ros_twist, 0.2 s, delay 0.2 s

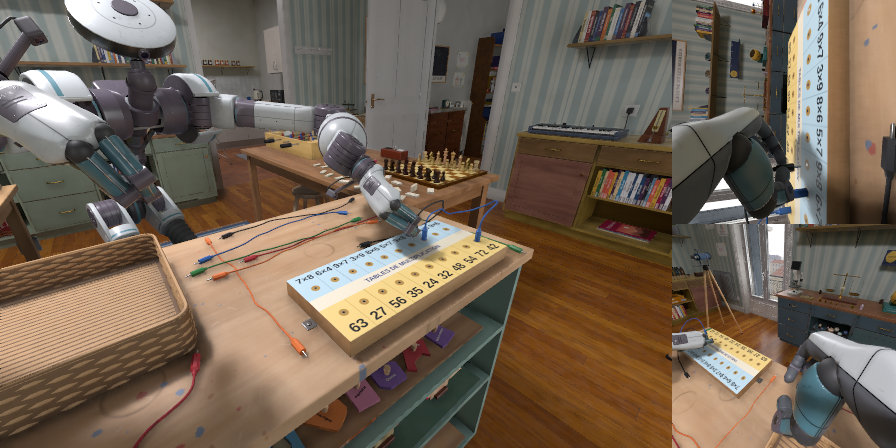R 762 -307 242, 0 48 -88, 100 -1 0, 11, tips 24 36 133, 26 81 135, 8 54 93. L 981 144 74, 65 42 -64, -60 80 -9, 0, tips 24 -43 133, 27 -69 136, 9 -56 79. Camera 1193 -467 372, -53 74 -41, 82 58 -2

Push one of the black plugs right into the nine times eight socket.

right_twist: {linear: {x: 0.000, y: 0.000, z: 0.000}, angular: {x: 0.00, y: 0.00, z: 0.00}}
right_gripper: {position: 0.011}
right_thumb: {thumb_x: 0.000, thumb_y: 0.000, thumb_z: 0.000}
right_index: {index_x: 0.000, index_y: 0.000, index_z: 0.000}
right_middle: {middle_x: 0.000, middle_y: 0.000, middle_z: 0.000}
left_twist: {linear: {x: 0.001, y: -0.005, z: -0.015}, angular: {x: 0.00, y: 0.00, z: 0.00}}
left_gripper: {position: 0.000}
left_thumb: {thumb_x: 0.000, thumb_y: 0.000, thumb_z: 0.000}
left_index: {index_x: 0.000, index_y: 0.000, index_z: 0.000}
left_middle: {middle_x: 0.000, middle_y: 0.000, middle_z: 0.000}
